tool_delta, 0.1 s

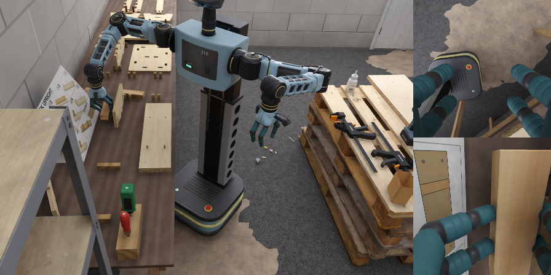R -502 1045 1435, -1 100 0, 100 1 9, 35, tips 18 6 124, 19 57 129, -19 57 129, -19 5 122. L 254 825 990, 0 100 0, -68 0 -73, 54, tips 19 35 131, 19 -35 131, -19 -35 131, -19 35 131. Base. Camera 1105, 3 65 76, 100 -5 0

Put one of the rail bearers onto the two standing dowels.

R500496455500500500485t500510493i500486501m500486502r500509493 L500500500500500500501t500500500i500500500m500499500r500500500
